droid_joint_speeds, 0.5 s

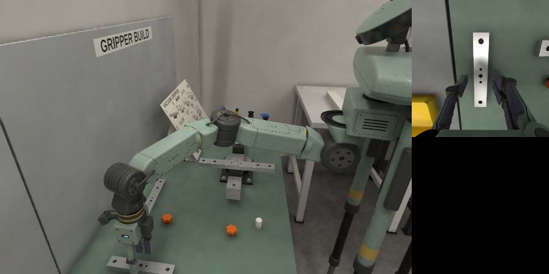R joints -9 101 -96 67 -78 89 65, 694 433 48, 0 0 -100, 18 -98 0, 52. Torso joints 610. Base. Camera 355 824 644, 31 -84 -45, -94 -35 -1

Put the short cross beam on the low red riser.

[0.02, -0.06, -0.04, 0.04, -0.04, -0.07, 0.04, 0.57, 0.000, 0.000, 0.000, 0.000]
